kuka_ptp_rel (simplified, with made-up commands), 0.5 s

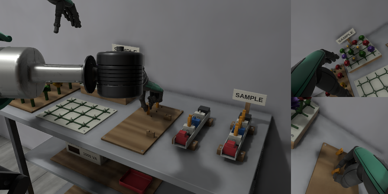R joints 102 71 -110 103 53 -53 66, 557 -360 40, 0 1 -100, 96 -29 0, 4, tips 15 32 124, 16 57 126, 7 44 74, -10 40 66, -22 39 60. L joints 118 15 -78 92 74 -97 75, 495 -55 335, 0 0 -100, -100 0 0, 96, tips 15 12 123, 21 -106 124, 4 -106 125, -13 -107 122, -28 -104 102. Torso joints 233. Base. Camera -249 -764 514, 80 41 -43, 46 -89 -1

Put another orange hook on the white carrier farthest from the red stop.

R: PTP_REL {A1 0.15, A2 0.17, A3 0.11, A4 0.16, A5 0.17, A6 -0.19, A7 -0.20}
R: GRIP(0.0)
R: SET_thumb({thumb_x 0.9, thumb_y 11.1, thumb_z -3.4})
R: SET_index({index_x 1.8, index_y -11.9, index_z -4.8})
R: SET_middle({middle_x 0.1, middle_y -0.1, middle_z -2.5})
R: SET_ring({ring_x 0.0, ring_y -0.1, ring_z -3.0})
R: SET_little({little_x 0.6, little_y -0.5, little_z -2.6})
